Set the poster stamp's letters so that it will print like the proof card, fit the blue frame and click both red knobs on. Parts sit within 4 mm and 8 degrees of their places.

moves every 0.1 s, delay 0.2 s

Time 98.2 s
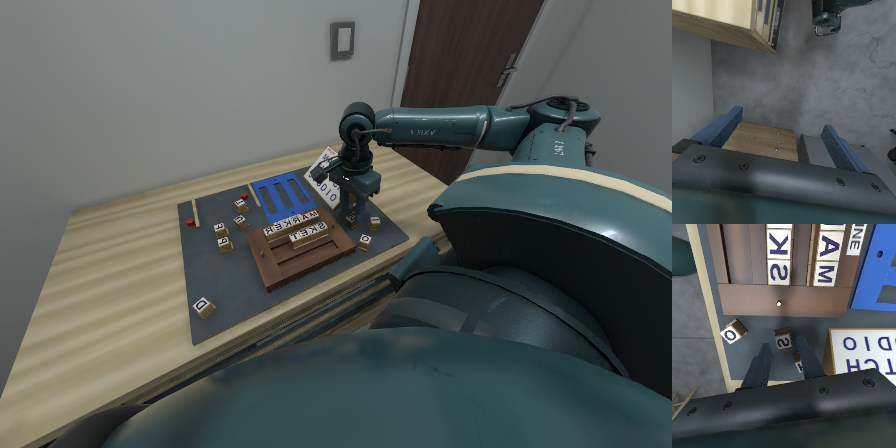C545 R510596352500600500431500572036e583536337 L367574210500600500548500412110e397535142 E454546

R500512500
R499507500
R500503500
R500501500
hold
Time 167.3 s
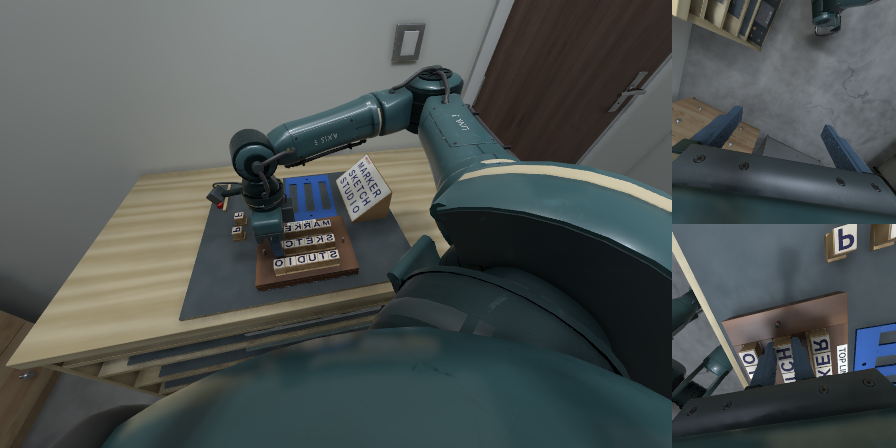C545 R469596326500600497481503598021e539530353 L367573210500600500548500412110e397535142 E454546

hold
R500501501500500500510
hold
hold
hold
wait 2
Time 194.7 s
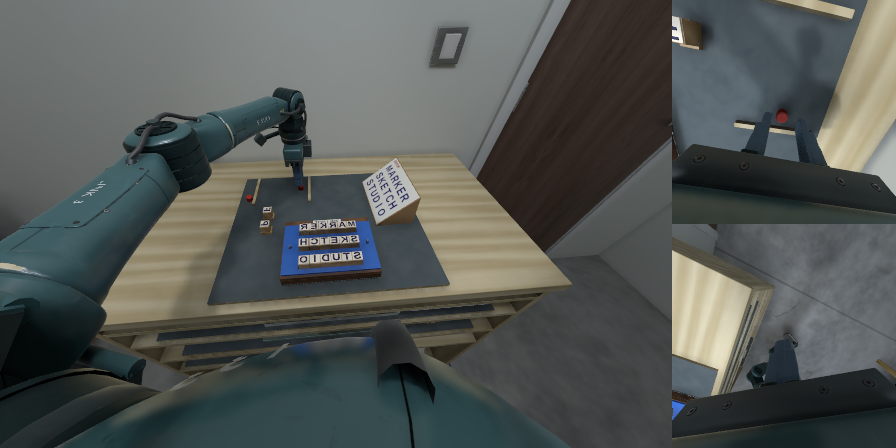C545 R621572286500600500568500427000e633534214 L473600394500600500497500600034e440540326 E512546

L501513498
L500514499
L500511500
L500507500
L500504500
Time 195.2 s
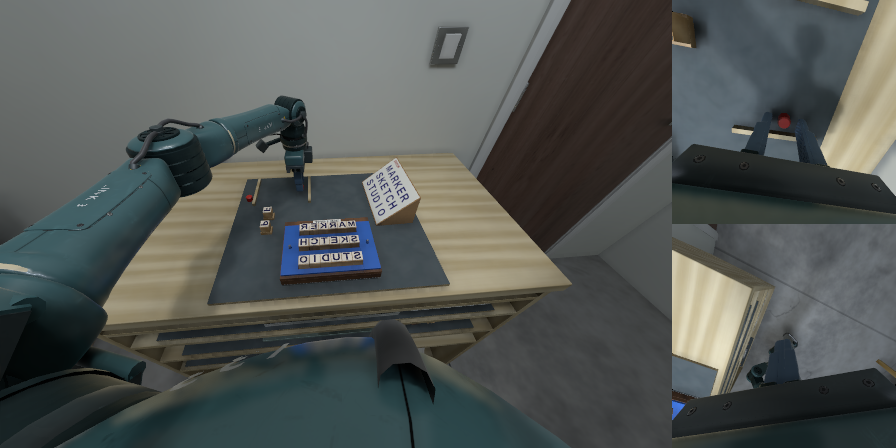C545 R621572286500600500568500427000e633534214 L473605393500600500497500600034e439542326 E512546

L500502500
hold
hold
L500500500500500500466
hold
hold
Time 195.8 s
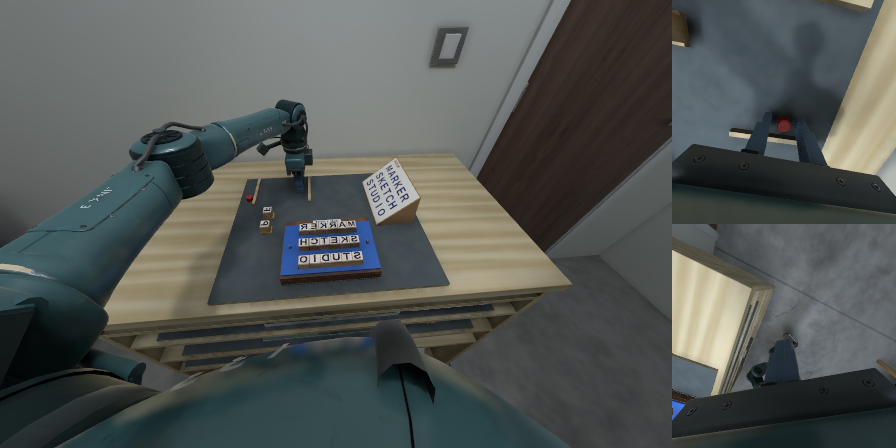C545 R621572286500600500568500427000e633534214 L473606393500600500497500600034e439543326 E512546

hold
hold
hold
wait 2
L502497497500503500500
L504491494500508500500
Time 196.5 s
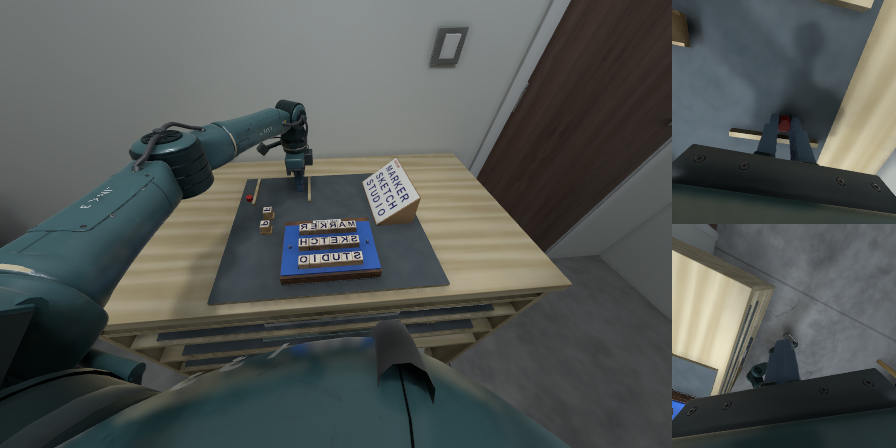C545 R621572286500600500568500427000e633534214 L473606393500600500497500600016e440543326 E512546

L509480487500518500500
L515470480500529500500
L520467473500538500500
L522471470499543500500
L523483469499545501500
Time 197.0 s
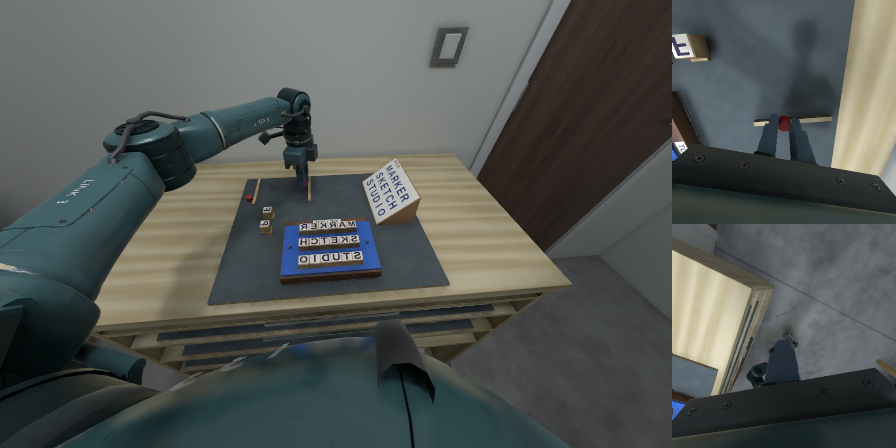C545 R621572286500600500568500427000e633534214 L477599388500600501521500598016e434539325 E512546

L523492469500545501500
L523499469500545501500
L523500470500545500500
L523501470499545500500
L523501470499545500500e503496500
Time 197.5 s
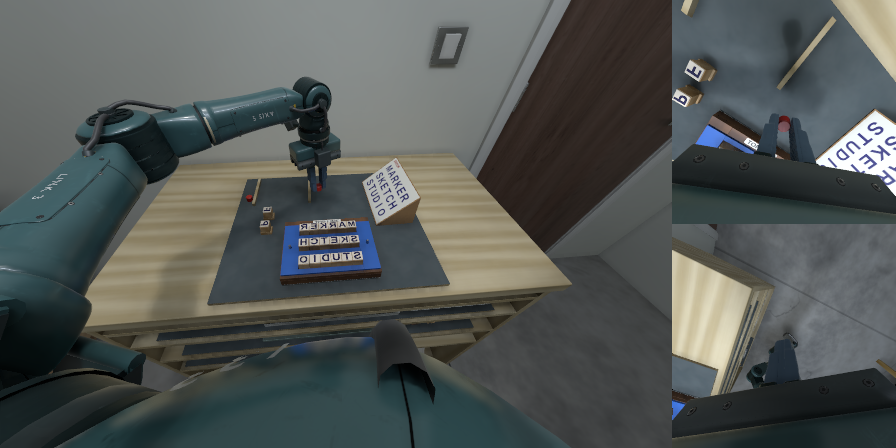C545 R621572286500600500568500427000e633534214 L489590372500600501586500552016e429536325 E512546

L523501469500545501500e506495501
L523500469500545501500e507498501
L523499469500545500500
L522500470500545500500
L523501470500545500500
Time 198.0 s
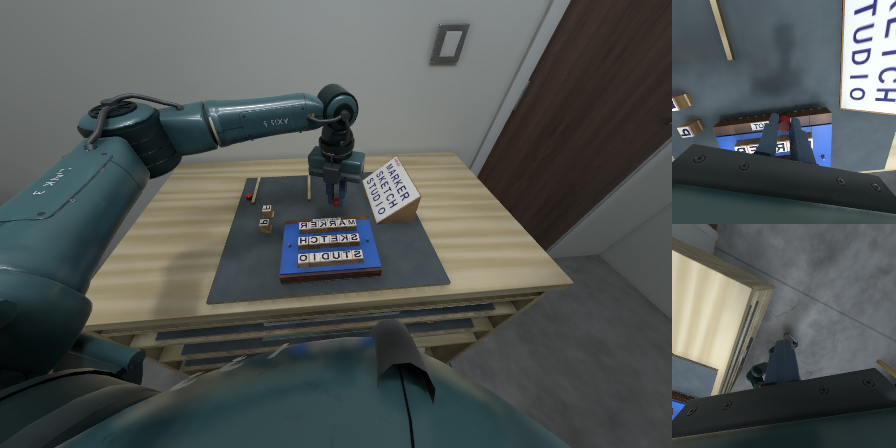C545 R621570286500600500568500427000e633534215 L501589356500600500596501472016e431533325 E512546

L523501470500545501500
L522501471500544501500
L520502472500542501500
L517503478499533500500
L512504484499524500500
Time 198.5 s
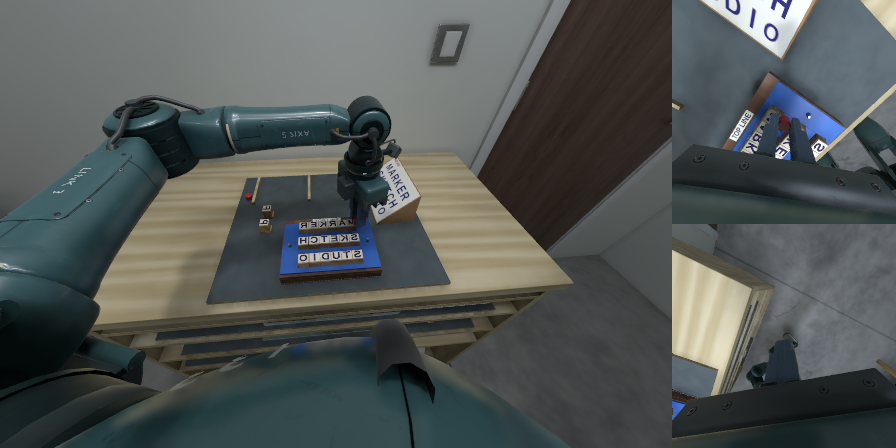C545 R621570286500600500568500427000e633534215 L514589338500600501538501407016e438534326 E512546

L506503492500513500500
L502502497
hold
hold
hold
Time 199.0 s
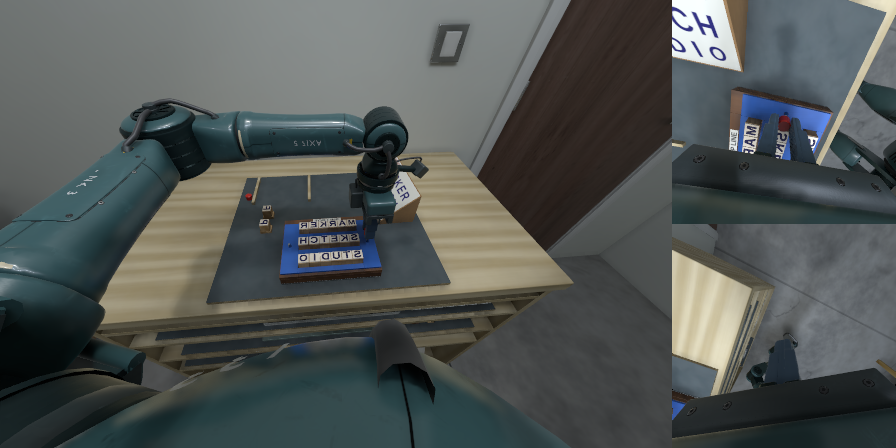C545 R621570286500600500568500427000e633534215 L518590332500600500508500400016e442535326 E512546

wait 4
L501504498
L501507497
L501507497
L501504499
L500503500
L500503501
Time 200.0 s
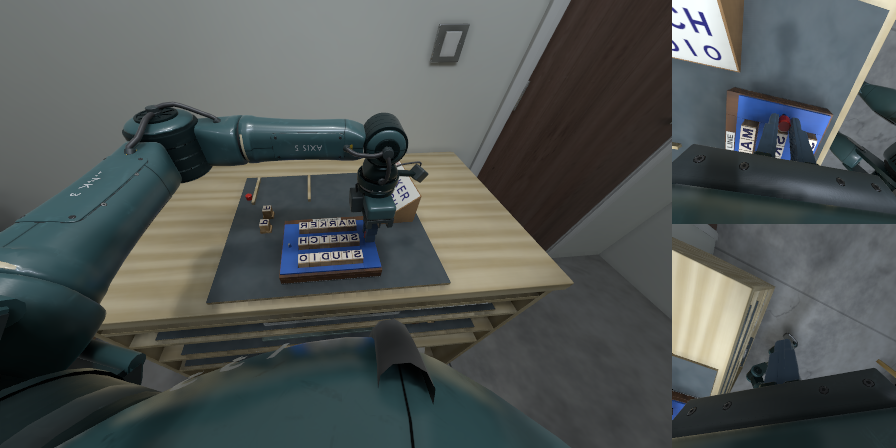C545 R621570286500600500568500427000e633534215 L518592332500600500509500400016e442536326 E512546

L500503500
L500504500
L500505500
L500506500
L500506500
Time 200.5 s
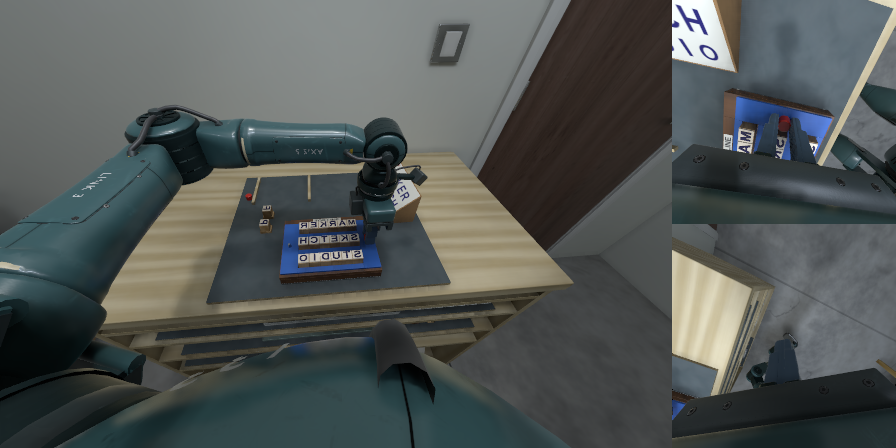C545 R621570286500600500568500427000e633534215 L518594332500600500509500400016e442537326 E512546

L500506500
L500508500
L500511500
L500513500
L500514500
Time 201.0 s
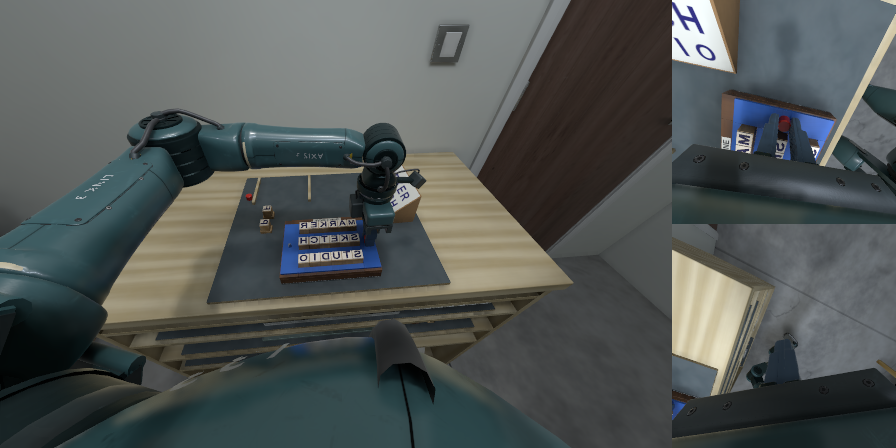C545 R621570286500600500568500427000e633534215 L518596332500600501509501400016e442538327 E512546

L500515500
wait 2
L500511500
L500508500
L500505500
L500502500
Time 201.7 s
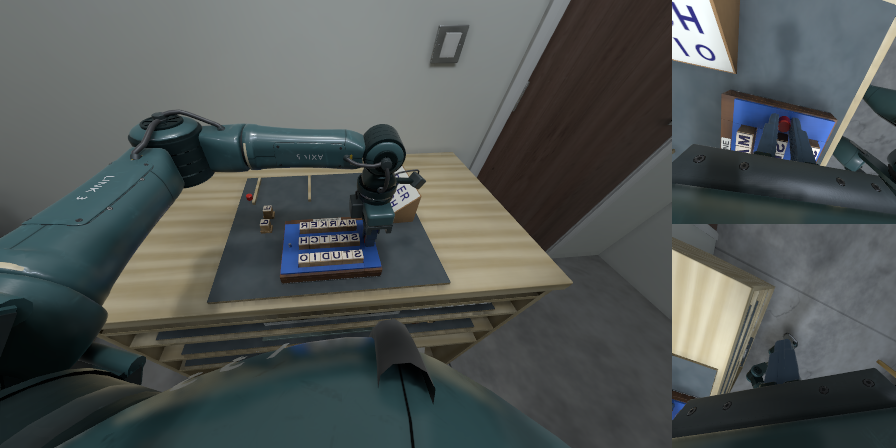C545 R621570286500600500568500427000e633534215 L519596332500600501509501400016e443538327 E512546

L500500500
L500499500
L500498500
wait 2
L500499500
L500499500500501500510
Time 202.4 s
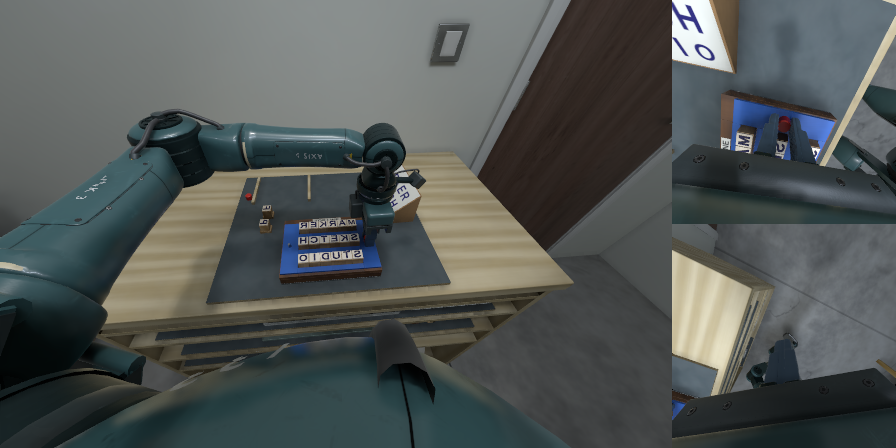C545 R621570286500600500568500427000e633534215 L518596332500600500509500400016e442538326 E512546

hold
hold
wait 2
L500501499
hold
hold
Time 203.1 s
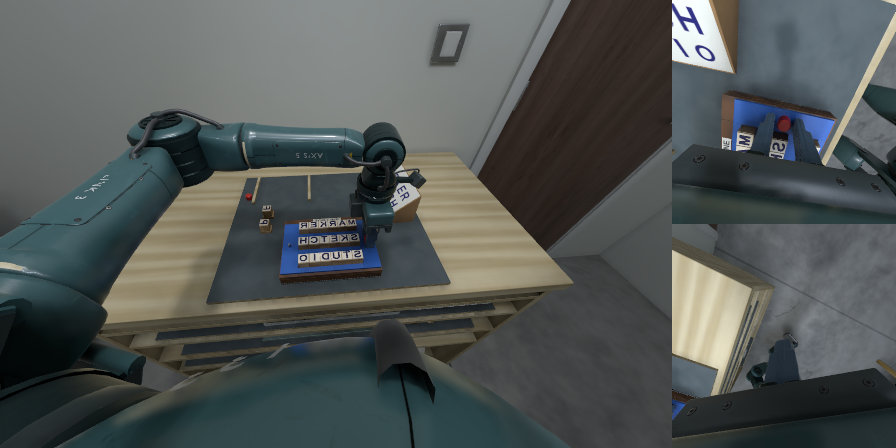C545 R621570286500600500568500427000e633534215 L518596332500600500508500400026e442538326 E512546

hold
L500496500500500500508
L499492501500499500500
L495486503500498500500
L488483507500496500500
L473487515500491500500
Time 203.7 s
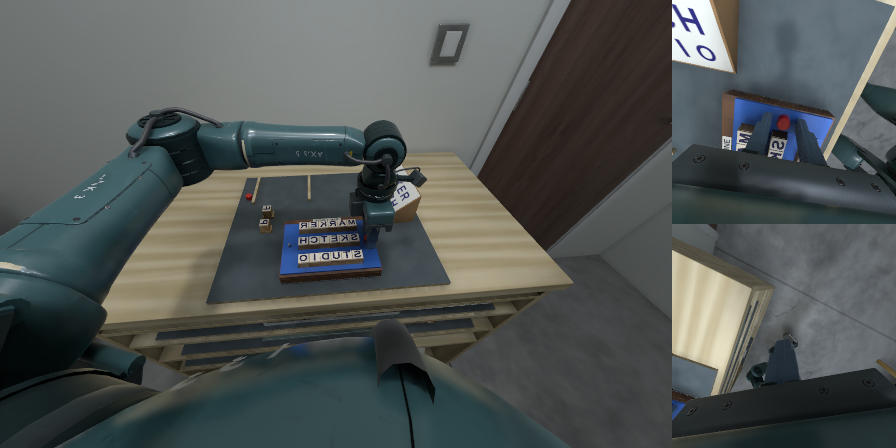C545 R621570286500600500568500427000e633534215 L518594332500600500508500400034e442537326 E512546

L458495524500485500500
L447499531500481500500
L443500533500480500500
L441500534500479500500
L442500533500479500500e462497486
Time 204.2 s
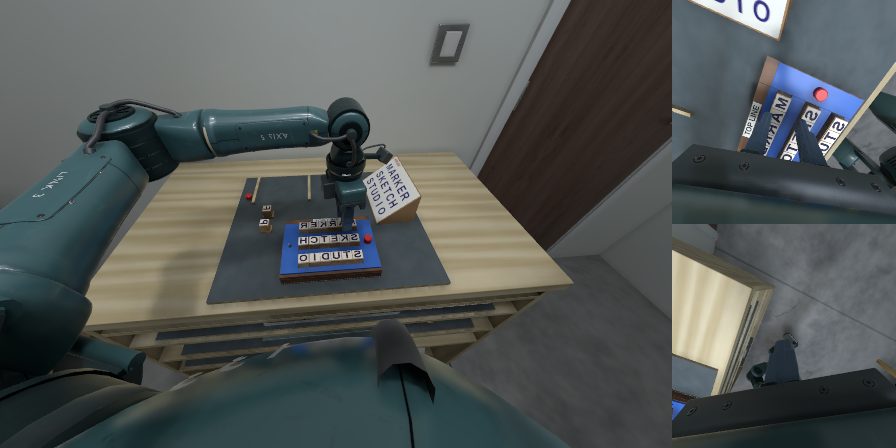C545 R621570286500600500568500427000e633534215 L502589341500600500528500404034e428535324 E512546

L442499534500480500500
L441499534500480500500
L441501534500479500500
L442502534500479500500
L442506534500480500500
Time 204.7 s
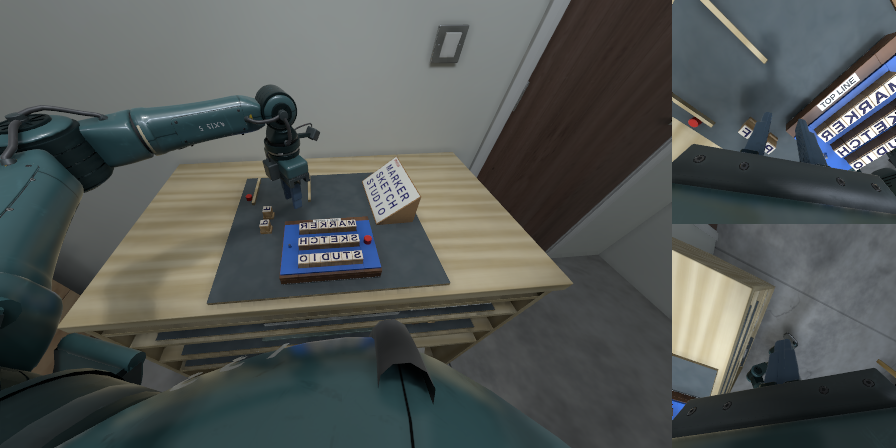C545 R621571286500600500568500427000e633534215 L474590358500600500559500419034e408535317 E512546

L444512533500481500500
L453519527500484500500
L465522520501488500500
L481517512501493501500
L493510505
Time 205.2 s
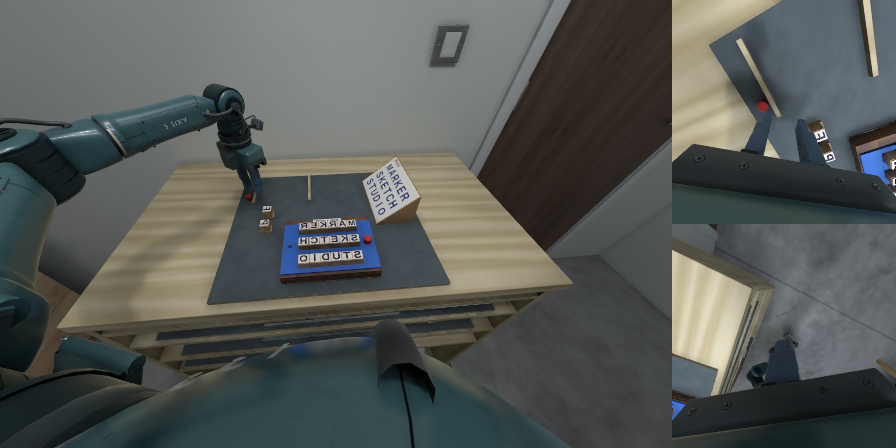C545 R621571286500600500568500427000e633534214 L442595376501600499585499447034e401538313 E512546

L500504501
L500502500500500500500
hold
hold
hold
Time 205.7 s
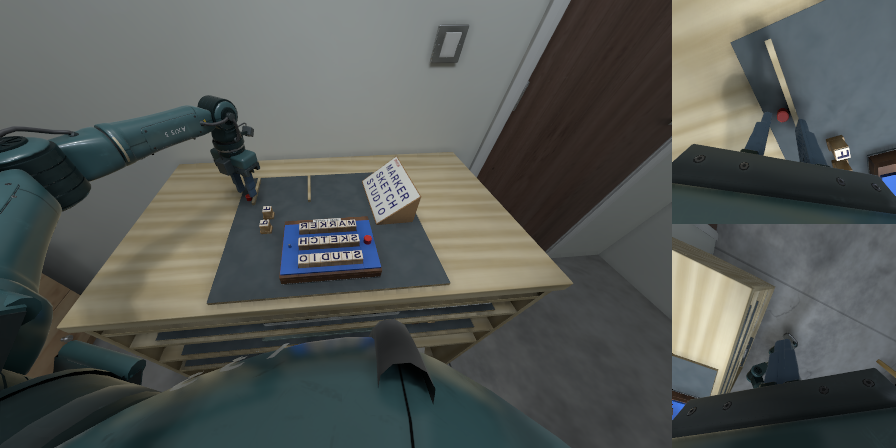C545 R621571286500600500568500427000e633534215 L437600380500600500588500453034e401540313 E512546

L500505501
L499511502
L499513502
L500510501
L500506500
L500508500
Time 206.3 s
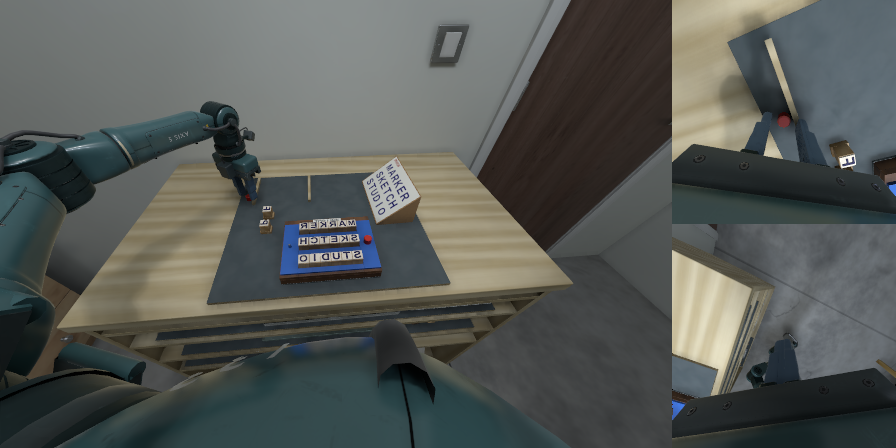C545 R621571286500600500568500427000e633534214 L437603380500600500588500453034e402541313 E512546

L500508500500500500466
hold
hold
hold
hold
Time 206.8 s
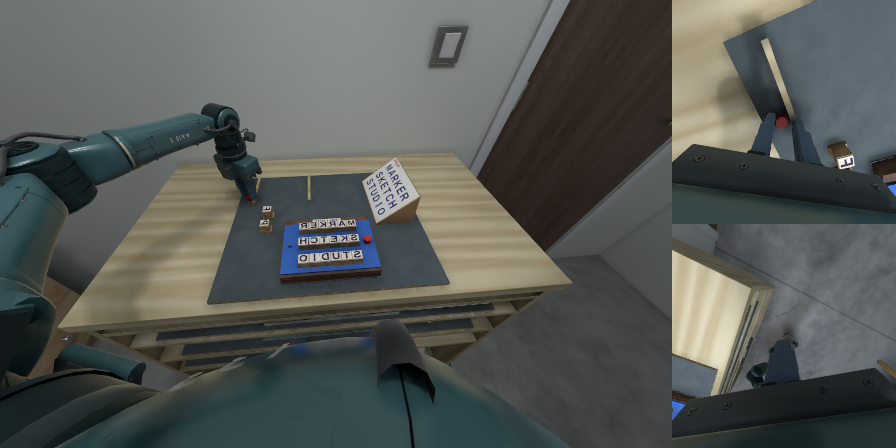C545 R621571286500600500568500427000e633534215 L438604380501600500588499453021e401541314 E512546

hold
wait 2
L499504496500502502500
L504498490500506502500
L516484475499513501500
L529470461500521500500e485486490
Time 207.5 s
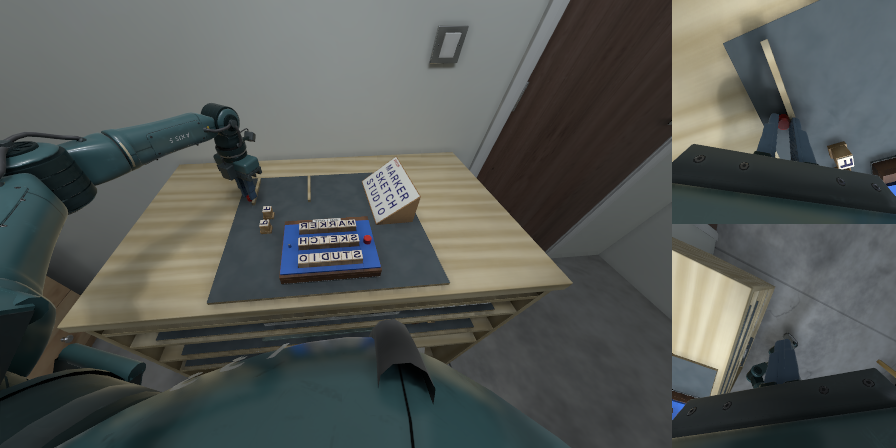C545 R621571286500600500568500427000e633534215 L437603380501600500588499452017e401541313 E512546

L542467450500528499500e487486491
L541477446499529500500e491489492
L540488445499530500500
L541496444499531500500
L541499444499531500500
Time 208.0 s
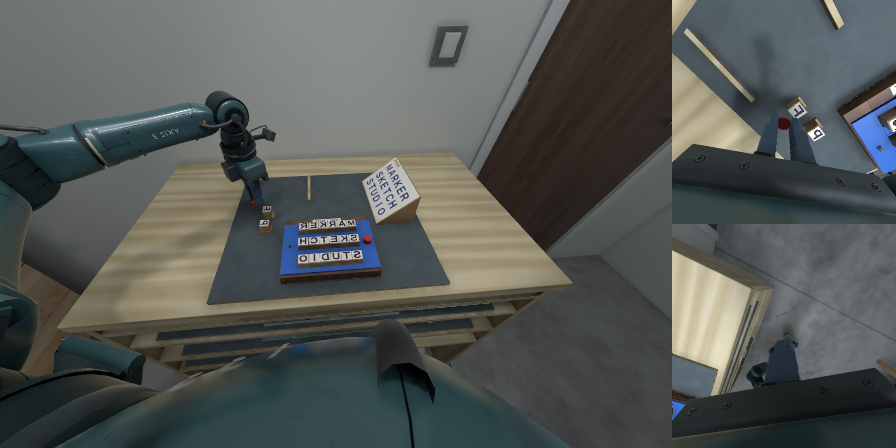C545 R621571286500600500568500427000e633534215 L452592360499600501564501423017e395536309 E512546

L539500447499529500500
L532500456499524500500
L524500467499518500500
L514500482499510500500
L506500493
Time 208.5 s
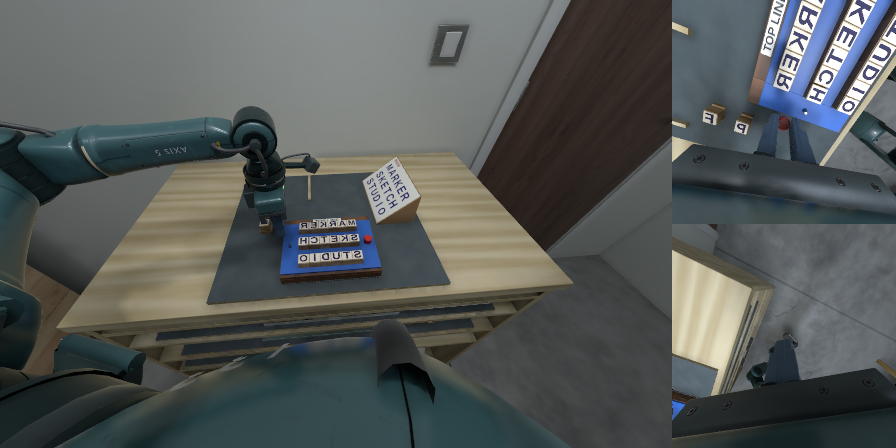C545 R621571286500600500568500427000e633534215 L471591333500600501518501402017e398536311 E512546

L501500498500501499500
L500500500
hold
hold
hold
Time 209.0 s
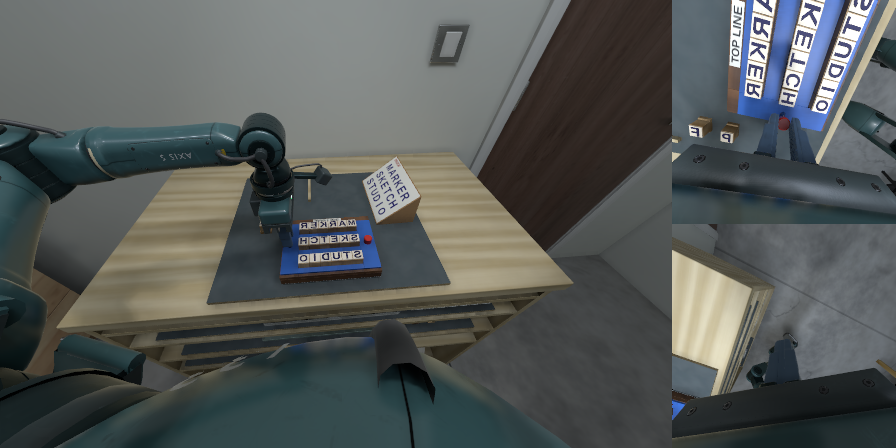C545 R621571286500600500568500427000e633534215 L475591328500600500509500400017e400536312 E512546

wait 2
L494499499
L488498498
L481498498
L478501498
L479508498
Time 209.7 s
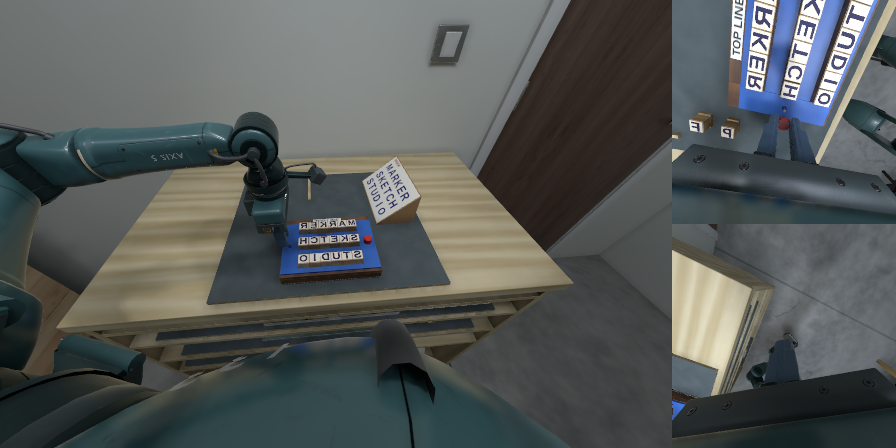C545 R621571286500600500568500427000e633534215 L472590328500600500509500400017e398536311 E512546

L483514498
L488518498
L494519500
L498517500
L499514500
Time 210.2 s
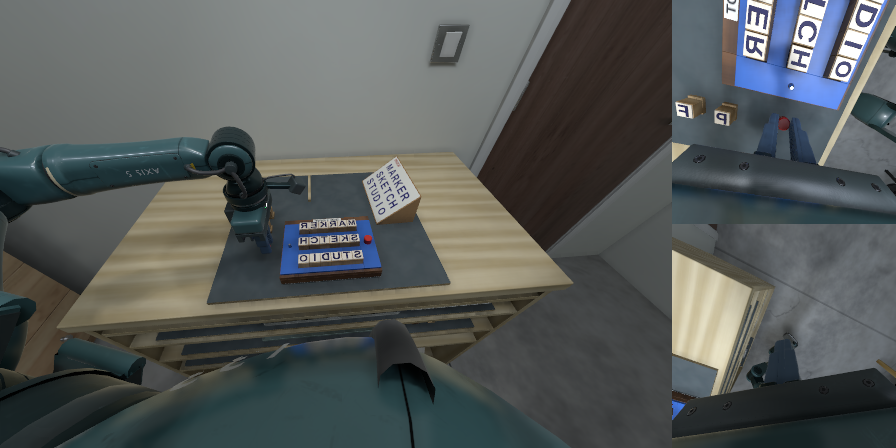C545 R621571286500600500568500427000e633534215 L462596327501600500509500400017e390538304 E512546

L500510500e502501501
L500506500e501497501
L500503501e502499501
L500502500
hold
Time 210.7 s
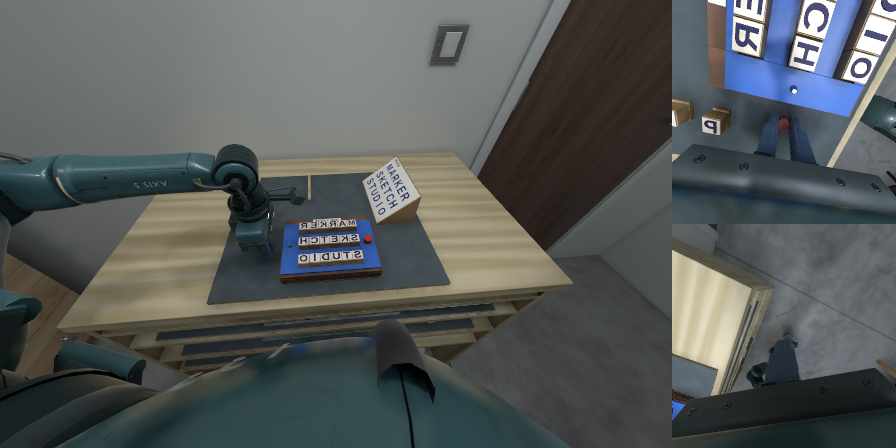C545 R621571286500600500568500427000e633534215 L462602327500600500509500400017e390539304 E512546

L500500500500500500518
hold
hold
hold
hold
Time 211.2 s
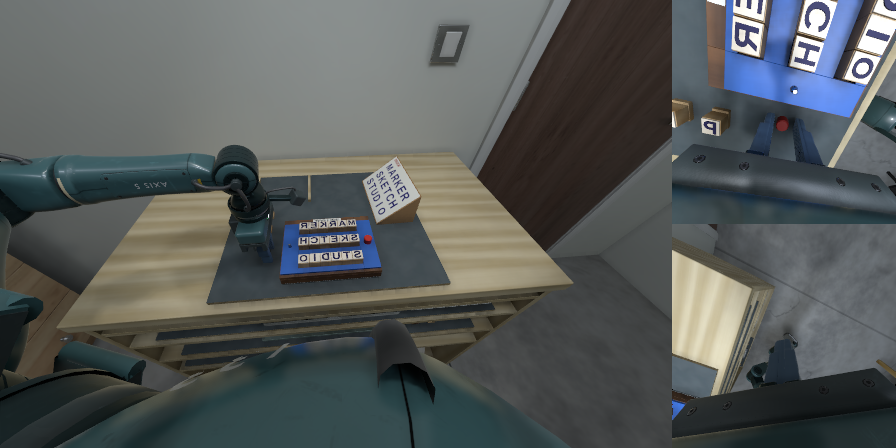C545 R621571286500600500568500427000e633534215 L462602327500600500509500400027e390540304 E512546

hold
L497503500
L495505500
L496506500
L499505501
hold
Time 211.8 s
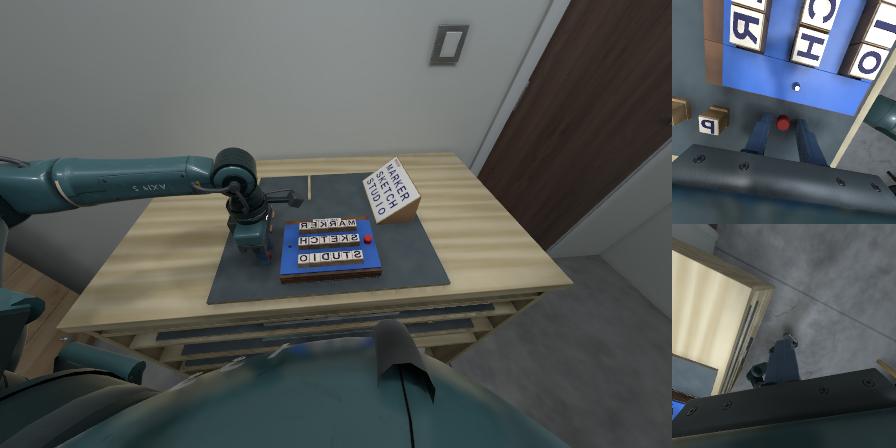C545 R621571286500600500568500427000e633534215 L461603327500600500509500400035e389540303 E512546

hold
L500500500500500500466
hold
hold
hold
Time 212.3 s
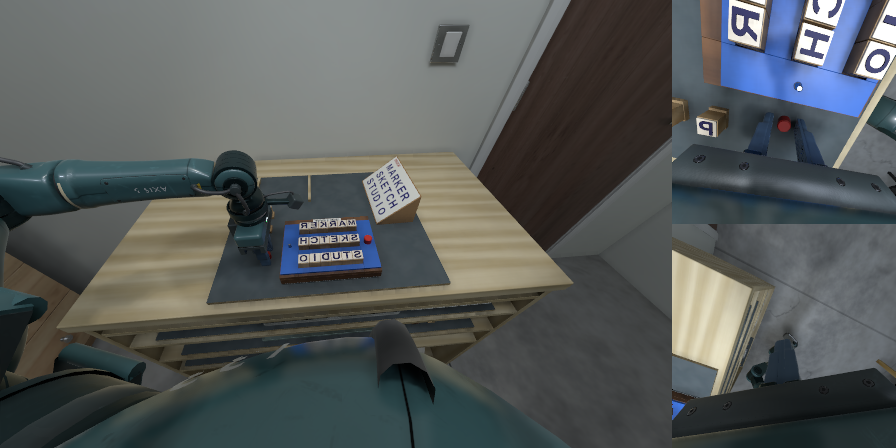C545 R621571286500600500568500427000e633534215 L461604328500600500509500400026e389540303 E512546

hold
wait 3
L500497500
L501492500
L503482500
L507474500
